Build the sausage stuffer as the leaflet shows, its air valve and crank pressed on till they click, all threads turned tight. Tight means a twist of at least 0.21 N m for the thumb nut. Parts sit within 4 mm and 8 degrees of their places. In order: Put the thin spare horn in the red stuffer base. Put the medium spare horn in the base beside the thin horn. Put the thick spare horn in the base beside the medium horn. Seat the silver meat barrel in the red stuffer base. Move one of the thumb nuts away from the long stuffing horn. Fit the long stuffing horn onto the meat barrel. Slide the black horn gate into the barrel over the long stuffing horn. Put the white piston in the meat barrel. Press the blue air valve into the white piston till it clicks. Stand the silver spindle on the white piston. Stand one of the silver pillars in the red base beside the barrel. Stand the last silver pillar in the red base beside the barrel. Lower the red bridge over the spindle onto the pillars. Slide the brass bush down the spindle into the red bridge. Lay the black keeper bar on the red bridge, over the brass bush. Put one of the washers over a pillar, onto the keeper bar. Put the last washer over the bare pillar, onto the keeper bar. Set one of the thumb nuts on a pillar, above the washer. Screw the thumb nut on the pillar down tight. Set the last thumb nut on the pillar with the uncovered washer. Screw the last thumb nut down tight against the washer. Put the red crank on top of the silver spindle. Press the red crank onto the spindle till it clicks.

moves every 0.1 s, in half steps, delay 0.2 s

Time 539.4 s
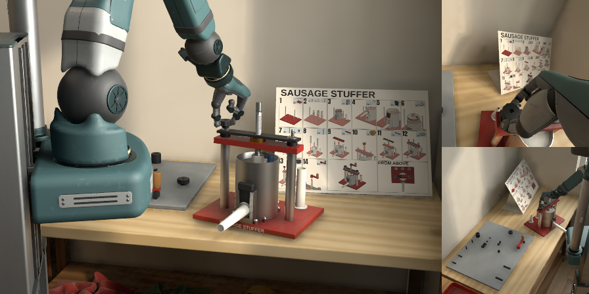C515 R503579611480593532585500553017t514524624i516568626m507544563e460465526

Rt501494500i499507500m500498507
Rm500500506
Rm499500505
hold
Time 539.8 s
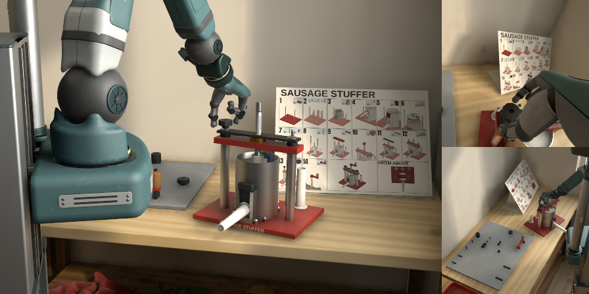C515 R503579611480593532585500553030t515516624i516577626m507544567e460465526

Rm500500503
hold
hold
R499484497499498497500
R499472497497494495500
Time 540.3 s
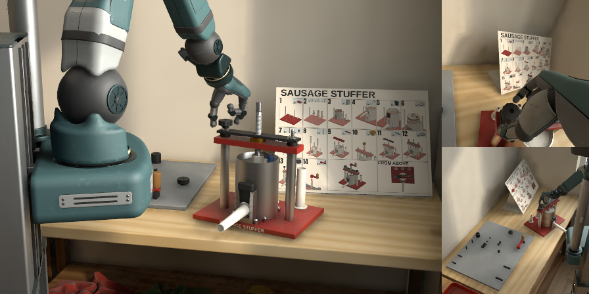C515 R503579611480593532585500553031t515515624i515578626m506543574e460465526

R497474497494488492500
R495488496493484489500
R494496498493482487500
R495498496493482487500
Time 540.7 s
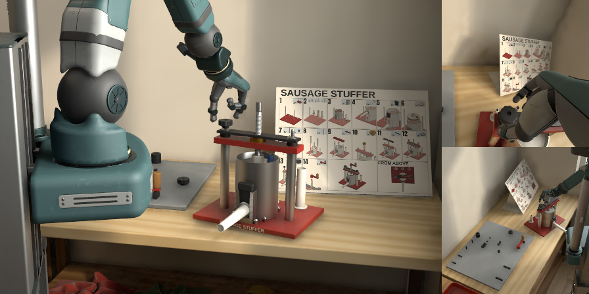C515 R502575610482594529583499556031t515515624i515578626m507543574e458464523

R495498496493484487500
R495498496493484489500
R495500496491482489500
R495500496491482487500
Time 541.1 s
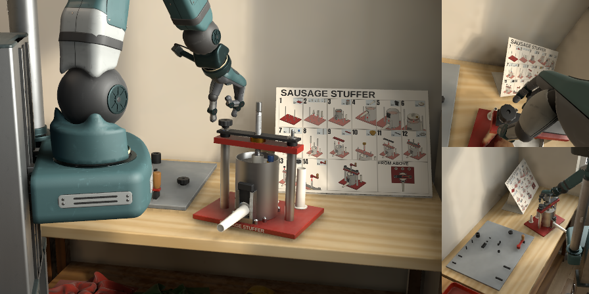C515 R502574609487596523576495565031t515515624i515578626m507543574e457464522

R495498496493482487500
R495498496493484487500
R495498496493484487500
R495498496493484487500
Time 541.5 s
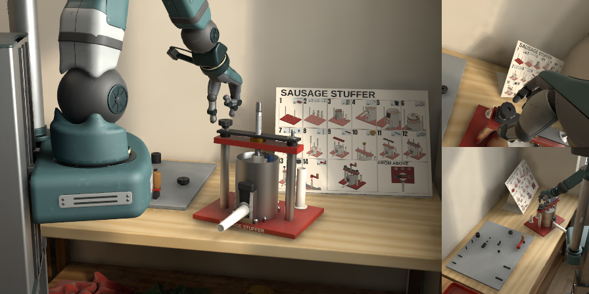C515 R501574608493599516565493575031t515515624i515578626m507543574e457463522

R493498496493482487500
R494500494493484489500
R495510496494488492500
R499516497495492494500
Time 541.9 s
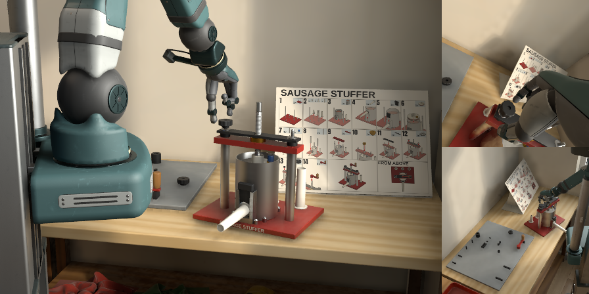C515 R500574607501599511555491583031t515515624i515578626m507543574e456463521

R504514495499498497500
R510506488
R508506481498504499500
R505506476497504501500
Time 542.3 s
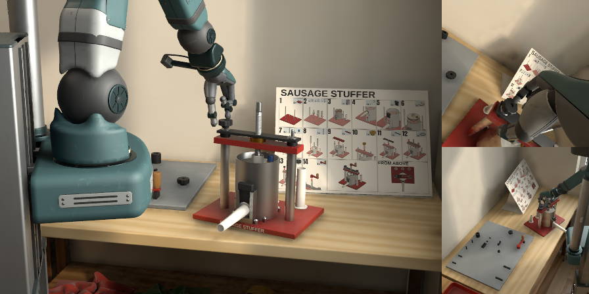C515 R500576606505600508550491586031t515515624i516578625m507543574e456463521

R495506475
R488506479497500501500i499496500
R483506488497498501500
R483506495497496501500i500493499
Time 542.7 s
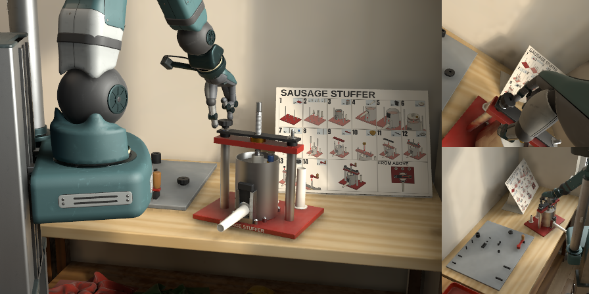C515 R500576603505600508551490585033t515515624i515583626m507543574e455463519

R486506498i501492499
Ri502492499
Ri502492500
hold
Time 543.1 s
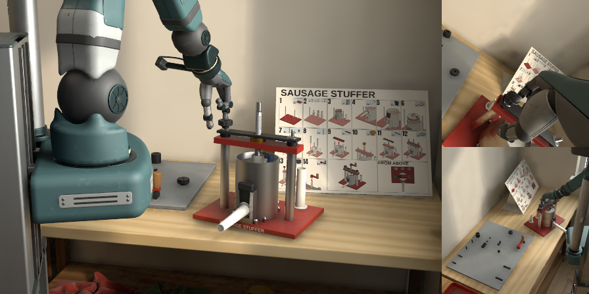C515 R498576602505600508549490587032t515515624i514581625m507543574e454462518

Ri502491500
R492506504497498501500
R486506510497496501500i503490500
R488506517i503490500
R491506522499496502500
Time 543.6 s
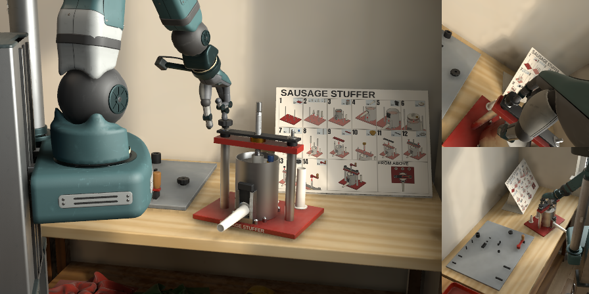C515 R497576602505600508549490587032t515515624i514580625m507543574e454462518

R497506522497498501500
R501506523i504495500
R505508518497500501500i504499500
R507508511499502502500i503504501
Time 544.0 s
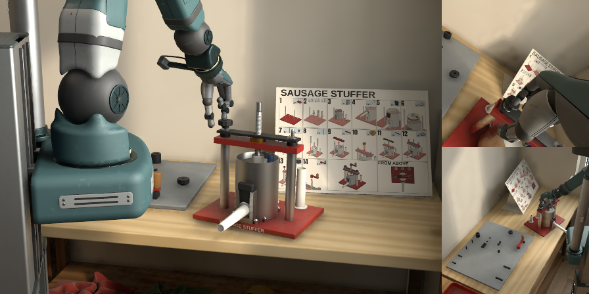C515 R499576605505600508548491587027t515515624i514571625m507543574e455463520

R508506500499504502500i502508502
R509506492499504502500i501512502
R507508485499504502500i500514502
R502508480i499515502
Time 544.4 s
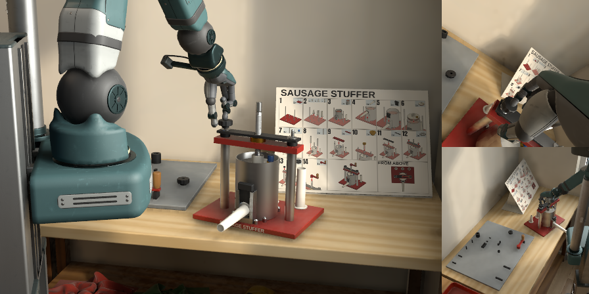C515 R500576606505600508550491586025t515515624i518567624m507543574e456463521

R496508480i498513501
R493508481i497511501
R489508488497498501500i497507500
R485508495497496501500i497504500
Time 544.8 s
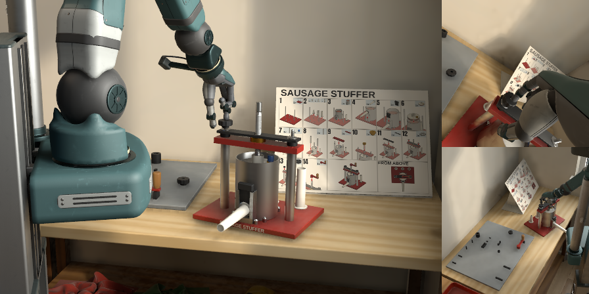C515 R499576602505600509551490586031t515515624i518580626m507543574e455463519

R486508506497496501500i498500500
R485506514497496501500i499497500
R490506520497496501500i501495500
R497506522i502495500
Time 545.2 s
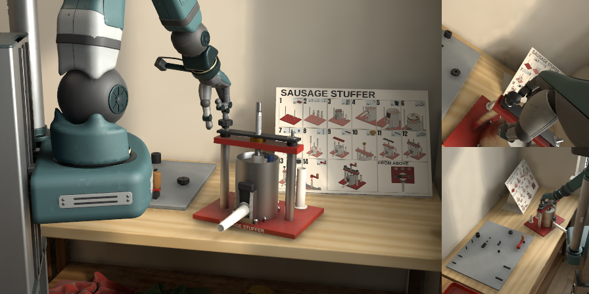C515 R497576602505600509549490587034t515515624i513585626m507543574e454463518

R501506523i503496500
R503506524
R507508519497500501500
R511506512499502502500i503506501
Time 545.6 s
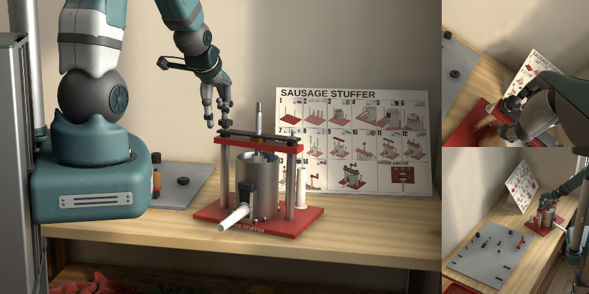C515 R498576604505600508548490587030t515515624i514577625m507543574e455463520

R508502507499502502500i502510502
R508496502499502502500i501512502
Ri500515502
Ri499516501
